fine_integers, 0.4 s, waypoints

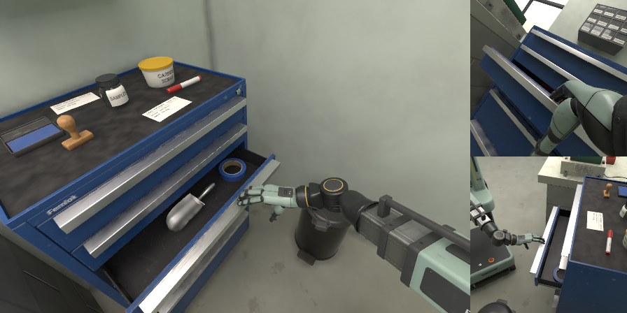R 534 318 686, 19 51 -84, 29 78 55, 96, tips 15 -12 123, 21 108 123, 4 111 124, -13 108 122. Camera 155 404 1268, 74 -6 -67, -13 -99 -6
53371,31834,68597,5204,28749,8570,9600,1497,-1215,12300,2096,10806,12323,418,11067,12449,-1251,10789,12160

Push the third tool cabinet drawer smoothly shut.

59499,39758,67677,8091,27670,7969,9018,1492,-1200,12307,2087,9690,12685,413,9412,12761,-1238,10338,12301
